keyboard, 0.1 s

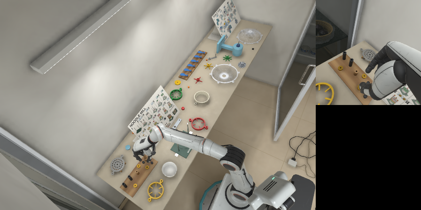R -305 1336 558, -3 96 -26, -98 2 22, 18, tips 22 37 176, 22 92 177, 9 62 104, -14 57 92, -30 55 84. Base. Camera 1527, -13 80 59, 99 16 0

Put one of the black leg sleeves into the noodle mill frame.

> a17 f14 s6 k1 q1 z4
